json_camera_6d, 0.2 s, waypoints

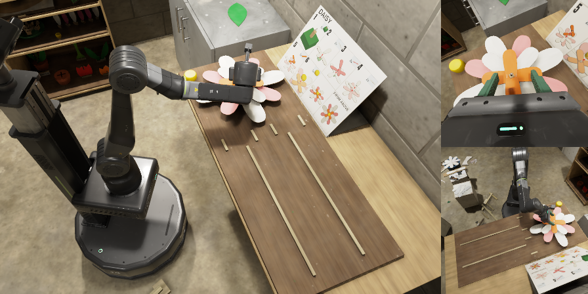R 91 -274 1300, 5 -18 98, 100 4 -5, 70. Base. Camera 1873, 1 -56 -83
{"arm": {"position": [0.091, -0.274, 1.300], "rotation": [0.035, -0.983, -0.181, 0.998, 0.044, -0.046], "gripper": 0.070}, "base": [0.000, 0.000, 0.000]}

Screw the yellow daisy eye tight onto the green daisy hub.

{"arm": {"position": [0.105, -0.289, 1.304], "rotation": [0.062, -0.953, -0.295, 0.985, 0.105, -0.133], "gripper": 0.070}, "base": [0.001, 0.000, 0.000]}
